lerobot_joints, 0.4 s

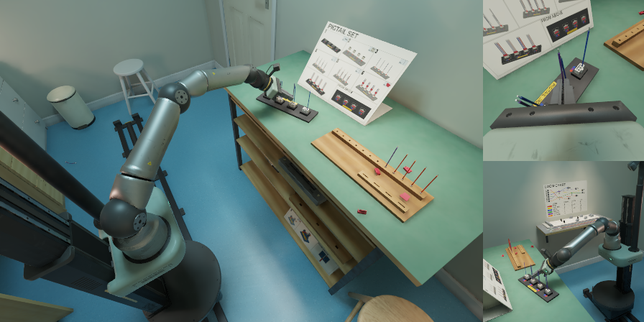R joints -42 62 -33 53 -27 43 79, 807 240 70, 71 -40 -58, -50 -87 0, 2. Torso joints 377. Base. Camera 224 -435 697, 26 58 -77, 87 -49 -8
{"j1.pos": -42.1, "j2.pos": 61.9, "j3.pos": -32.6, "j4.pos": 53.0, "j5.pos": -27.5, "j6.pos": 43.2, "j7.pos": 78.7, "grip.pos": 2, "t1.pos": 377.3, "forward.pos": 0.0, "left.pos": 0.0, "turn_left.pos": 0.0}

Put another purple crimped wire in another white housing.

{"j1.pos": -42.1, "j2.pos": 63.8, "j3.pos": -32.9, "j4.pos": 52.9, "j5.pos": -27.5, "j6.pos": 42.4, "j7.pos": 79.9, "grip.pos": 0, "t1.pos": 377.2, "forward.pos": 0.0, "left.pos": 0.0, "turn_left.pos": 0.0}
